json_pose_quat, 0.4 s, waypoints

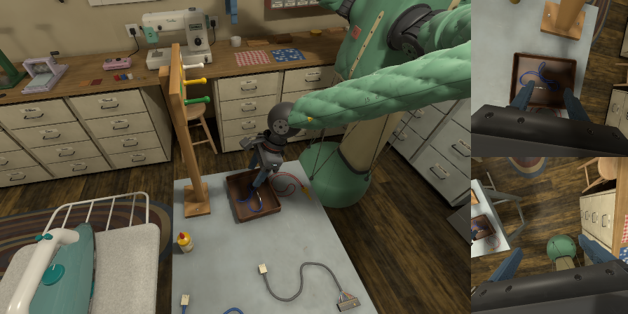R 738 52 414, 0 0 -100, 0 -100 0, 110. L 761 524 104, 35 -1 -94, -1 -100 0, 58. Camera 872 926 629, -9 -68 -73, -98 18 -4
{"right": {"position": [0.738, 0.052, 0.414], "rotation": [0.001, 1.000, 0.000, -0.001], "gripper": 0.110}, "left": {"position": [0.761, 0.524, 0.104], "rotation": [0.003, 0.984, -0.007, 0.176], "gripper": 0.058}}

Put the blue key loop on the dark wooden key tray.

{"left": {"position": [0.750, 0.523, 0.164], "rotation": [0.003, 0.984, -0.007, 0.175], "gripper": 0.080}}
